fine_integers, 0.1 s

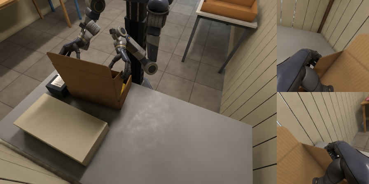R 496 -142 1040, 80 34 -49, 39 -92 1, 72, tips 15 3 124, 21 90 125, 4 91 125, -13 91 122, -27 89 109. L 462 134 1040, 86 -14 -49, -16 -99 -1, 72, tips 15 -4 124, 21 -90 125, 4 -91 125, -13 -90 122, -28 -92 108. Base. Camera 938 445 1642, -55 -21 -81, -40 92 4
49554,-14182,104026,-25062,-5145,-14586,7192,1462,343,12413,2087,9018,12510,386,9052,12545,-1264,9060,12171,-2701,8865,10928,46183,13401,103986,26433,-2175,15385,7159,1534,-357,12388,2066,-8974,12515,428,-9059,12532,-1261,-9036,12190,-2817,-9229,10766,0,0,0

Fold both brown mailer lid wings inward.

49687,-14156,104044,-25060,-5159,-14585,7112,1474,396,12414,2094,8848,12519,391,9090,12553,-1258,9069,12165,-2789,9217,10783,46370,13403,104029,26429,-2184,15379,7094,1544,-428,12438,2068,-8779,12528,370,-9030,12468,-1255,-8970,12184,-2802,-9171,10803,-5,-7,2
